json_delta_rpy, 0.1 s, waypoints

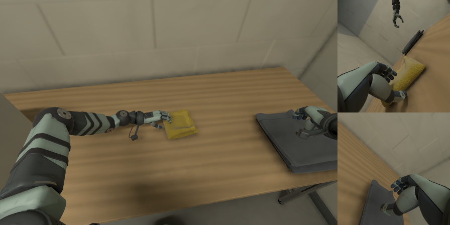R 545 -319 228, 25 -1 -97, 97 0 25, 45, tips 12 10 105, 18 68 105, 3 68 105, -11 69 102. L 581 154 31, 28 -52 -81, -39 71 -59, 42, tips 13 -12 105, 18 -67 105, 3 -66 105, -10 -67 102. Base. Head 14 49. Camera 130 19 654, 64 16 -75, 25 -97 0

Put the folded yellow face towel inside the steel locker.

{"right": {"position": {"x": 0.1, "y": -0.6, "z": -0.2}, "rotation": {"roll": 0.0, "pitch": -0.3, "yaw": -0.2}, "thumb": {"thumb_x": 0.1, "thumb_y": 0.1, "thumb_z": 0.0}, "index": {"index_x": -0.1, "index_y": -1.2, "index_z": 0.0}, "middle": {"middle_x": 0.1, "middle_y": -0.6, "middle_z": 0.0}, "ring": {"ring_x": 0.1, "ring_y": -1.2, "ring_z": 0.0}}, "left": {"position": {"x": 0.3, "y": -0.8, "z": -2.2}, "thumb": {"thumb_x": 0.2, "thumb_y": 0.3, "thumb_z": -0.8}, "index": {"index_x": 0.0, "index_y": 0.2, "index_z": 0.0}, "middle": {"middle_x": 0.0, "middle_y": 0.2, "middle_z": 0.0}, "ring": {"ring_x": 0.0, "ring_y": 0.4, "ring_z": 0.0}}, "base": {"forward": 0.1, "left": -0.1, "turn_left": 0.0}, "head": {"pan": -0.2, "tilt": -0.1}}
